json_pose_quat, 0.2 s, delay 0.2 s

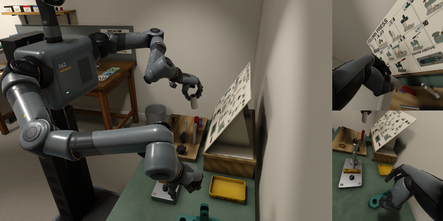R 683 -240 173, -12 5 -99, 50 86 -2, 32, tips 17 13 123, 27 80 125, 6 44 75, -13 40 67. L 563 237 250, 5 26 -96, -74 -64 -21, 24, tips 16 -26 123, 25 -66 124, 6 -67 124, -13 -42 57. Base. Camera 866 -736 742, -36 80 -48, 92 39 -4
{"right": {"position": [0.683, -0.240, 0.173], "rotation": [0.066, -0.261, -0.963, -0.006], "gripper": 0.032, "thumb": [0.017, 0.013, 0.123], "index": [0.027, 0.080, 0.125], "middle": [0.006, 0.044, 0.075], "ring": [-0.013, 0.040, 0.067]}, "left": {"position": [0.563, 0.237, 0.250], "rotation": [0.129, -0.904, 0.406, 0.033], "gripper": 0.024, "thumb": [0.016, -0.026, 0.123], "index": [0.025, -0.066, 0.124], "middle": [0.006, -0.067, 0.124], "ring": [-0.013, -0.042, 0.057]}, "base": [0.000, 0.000, 0.000]}

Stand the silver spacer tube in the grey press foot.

{"right": {"position": [0.683, -0.241, 0.172], "gripper": 0.033, "index": [0.026, 0.080, 0.125]}, "left": {"position": [0.569, 0.135, 0.277], "rotation": [0.076, -0.842, 0.533, 0.038], "gripper": 0.009, "thumb": [0.019, -0.047, 0.117], "index": [0.024, -0.057, 0.121], "middle": [0.006, -0.056, 0.121], "ring": [-0.013, -0.041, 0.057]}}
